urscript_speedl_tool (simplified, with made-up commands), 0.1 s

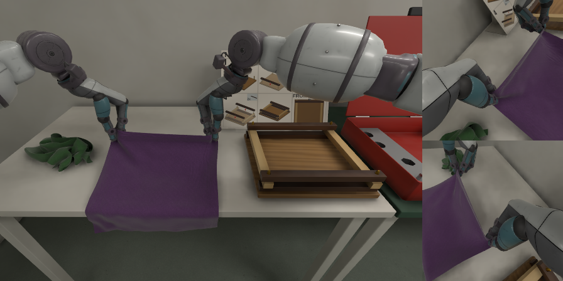R 1 335 503, 0 92 -38, -64 29 71, 0, tips 18 48 154, 31 58 153, 6 62 156. L -284 334 501, 0 97 -24, -50 -21 -84, 0, tips 21 -50 154, 31 -65 155, 6 -63 154. Base. Head 0 35. Camera 432, 0 58 81, 100 0 0

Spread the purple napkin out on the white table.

right: speedl(in_tool([-0.148, 0.175, 0.014, 0.10, 0.07, 0.01]), a=5)
right: rq_move(255)
right: set_thumb([0.000, 0.000, 0.000])
right: set_index([0.000, 0.000, 0.000])
right: set_middle([0.000, 0.000, 0.000])
left: speedl(in_tool([-0.113, -0.194, 0.070, 0.08, -0.04, 0.00]), a=5)
left: rq_move(254)
left: set_thumb([0.000, 0.000, 0.000])
left: set_index([0.000, 0.000, 0.000])
left: set_middle([0.000, 0.000, 0.000])
set_base([0.000, 0.000, 0.00])
set_head([0.00, 0.00])
